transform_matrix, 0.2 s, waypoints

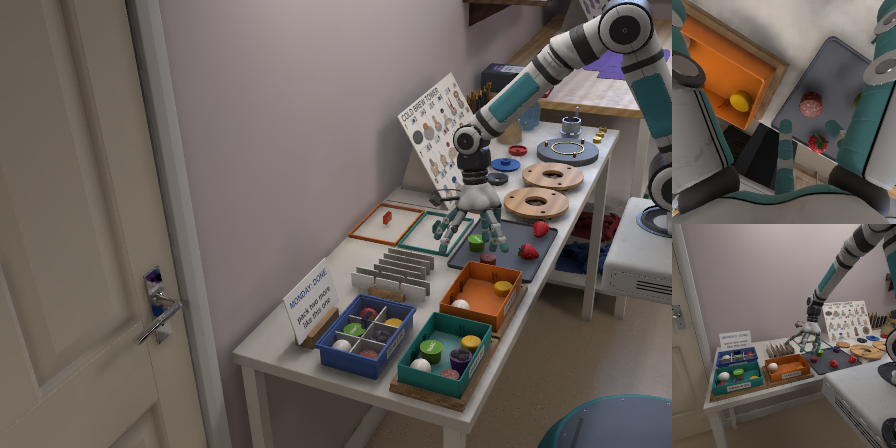R 457 102 83, -18 21 -96, -47 -88 -10, 125, tips 0 -119 127, 112 -36 129, 40 54 147, -12 22 156, -112 -36 129. Base. Camera -2 1631 988, 43 -77 -47, -89 -46 -6
matrix: 0.864 -0.470 -0.182 0.457 -0.434 -0.877 0.205 0.102 -0.256 -0.098 -0.962 0.083; gripper: 0.125; thumb: 0.000 -0.119 0.127; index: 0.112 -0.036 0.129; middle: 0.040 0.054 0.147; ring: -0.012 0.022 0.156; little: -0.112 -0.036 0.129
base: 0.000 0.000 0.000

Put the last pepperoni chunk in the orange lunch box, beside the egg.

matrix: 0.864 -0.470 -0.182 0.458 -0.434 -0.877 0.205 0.101 -0.256 -0.099 -0.962 0.069; gripper: 0.124; ring: -0.012 0.022 0.155; little: -0.112 -0.036 0.130
